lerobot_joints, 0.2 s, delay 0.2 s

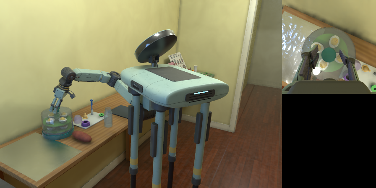R joints -7 109 -72 100 -88 90 -125, 512 489 174, 24 33 -91, 82 -57 1, 64. Torso joints 616. Base. Camera -940 686 755, 83 -46 -33, -48 -88 3
{"j1.pos": -7.0, "j2.pos": 109.2, "j3.pos": -72.2, "j4.pos": 99.6, "j5.pos": -87.7, "j6.pos": 90.0, "j7.pos": -125.3, "grip.pos": 53, "t1.pos": 616.1, "forward.pos": 0.0, "left.pos": 0.0, "turn_left.pos": 0.0}

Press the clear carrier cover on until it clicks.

{"j1.pos": -7.3, "j2.pos": 110.0, "j3.pos": -71.5, "j4.pos": 98.5, "j5.pos": -86.8, "j6.pos": 90.7, "j7.pos": -125.8, "grip.pos": 55, "t1.pos": 616.5, "forward.pos": 0.0, "left.pos": 0.0, "turn_left.pos": 0.0}
